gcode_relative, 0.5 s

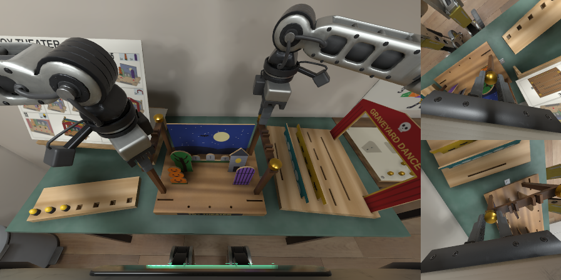R 437 -149 226, 0 -1 -100, -99 15 0, 26. L 292 152 223, 0 -1 -100, 73 68 0, 26. Base. Head 0 52. Camera 114 0 529, 62 0 -79, 0 -100 0

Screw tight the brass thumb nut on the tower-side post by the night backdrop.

T1 G91 G1 X-0.1 Y-0.1 Z0.8 A0.3 B0.2 C-4.2 S16.9
T2 G91 G1 X0.0 Y-0.1 Z0.0 A0.5 B0.1 C-4.4 S0.0
